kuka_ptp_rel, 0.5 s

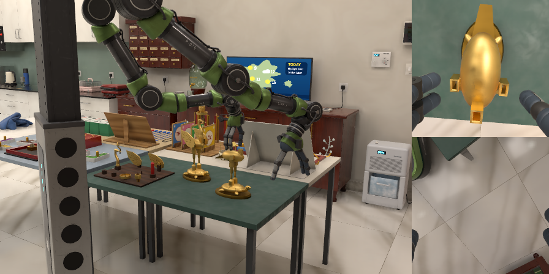R joints 4 46 30 -3 -116 -4, 630 -259 938, 0 0 -100, 100 0 0, 126, tips 0 -75 146, 12 74 147, -12 74 147. L joints -10 23 73 155 66 42, 655 158 954, -3 -1 -100, 88 47 -3, 82, tips 0 50 146, 12 -49 147, -12 -49 147. Torso joints 775. Base. Camera -312 -1371 1377, 46 86 -21, 88 -47 1

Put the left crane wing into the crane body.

L: PTP_REL {A1 -0.16, A2 -14.74, A3 16.18, A4 -15.43, A5 -7.72, A6 8.09}
L: GRIP(38.4)
L: SET_thumb({thumb_x 0.0, thumb_y -19.3, thumb_z 0.1})
L: SET_index({index_x 0.0, index_y 19.1, index_z 0.0})
L: SET_middle({middle_x 0.0, middle_y 18.8, middle_z 0.0})
